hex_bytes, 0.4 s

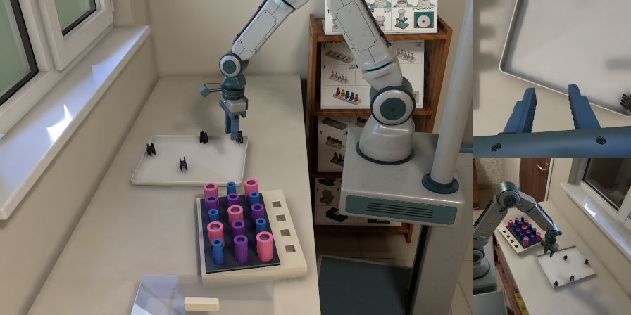R -49 704 1268, -8 100 -4, -35 1 94, 37. Base. Camera 841, -2 53 85, 100 5 0

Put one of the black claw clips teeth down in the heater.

5DEC297FB7E17789DFA9B800800800
